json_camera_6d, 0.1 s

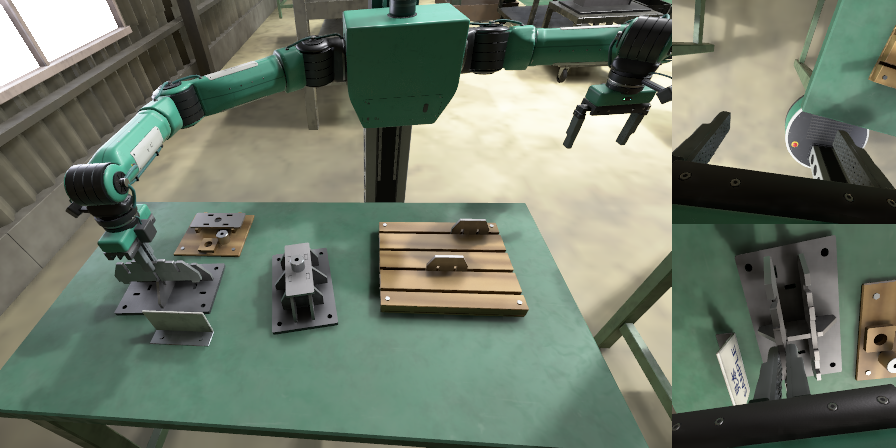R -399 84 732, 5 73 68, 2 -68 73, 6. L 589 -190 777, 6 73 69, -100 6 2, 110. Base. Camera 1476, -6 -73 -68
{"right": {"position": [-0.399, 0.084, 0.732], "rotation": [-0.998, 0.027, 0.050, 0.018, -0.681, 0.732], "gripper": 0.006}, "left": {"position": [0.589, -0.190, 0.777], "rotation": [0.030, 0.686, -0.727, -0.998, 0.061, 0.017], "gripper": 0.110}, "base": [0.000, 0.000, 0.000]}

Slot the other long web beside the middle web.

{"right": {"position": [-0.398, 0.091, 0.738], "rotation": [-0.998, 0.028, 0.050, 0.018, -0.683, 0.730], "gripper": 0.000}, "left": {"position": [0.588, -0.190, 0.776], "rotation": [0.030, 0.686, -0.727, -0.998, 0.062, 0.018], "gripper": 0.110}, "base": [0.000, 0.000, 0.000]}
